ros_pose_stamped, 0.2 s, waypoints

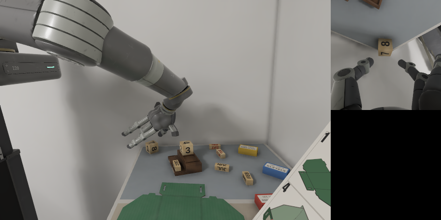R 431 303 87, -46 45 -77, -75 -66 7, 67, tips 0 -46 176, 30 125 156, 0 45 178, -30 125 157. Base. Camera 582 -465 392, -11 96 -24, 99 10 -6
pose: {position: {x: 0.4309, y: 0.3031, z: 0.0868}, orientation: {x: -0.851, y: 0.399, z: 0.322, w: 0.111}}
gripper: {position: 0.0675}
thumb: {thumb_x: 0.0000, thumb_y: -0.0461, thumb_z: 0.1760}
index: {index_x: 0.0303, index_y: 0.1251, index_z: 0.1564}
middle: {middle_x: 0.0000, middle_y: 0.0447, middle_z: 0.1780}
ring: {ring_x: -0.0303, ring_y: 0.1252, ring_z: 0.1566}
base: {forward: 0.0000, left: 0.0000, turn_left: 0.000}

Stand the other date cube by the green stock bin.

pose: {position: {x: 0.4299, y: 0.3038, z: 0.0751}, orientation: {x: -0.849, y: 0.403, z: 0.323, w: 0.113}}
gripper: {position: 0.0680}
thumb: {thumb_x: 0.0000, thumb_y: -0.0465, thumb_z: 0.1761}
index: {index_x: 0.0303, index_y: 0.1256, index_z: 0.1559}
middle: {middle_x: 0.0000, middle_y: 0.0455, middle_z: 0.1786}
ring: {ring_x: -0.0303, ring_y: 0.1256, ring_z: 0.1561}
base: {forward: 0.0001, left: 0.0000, turn_left: 0.000}
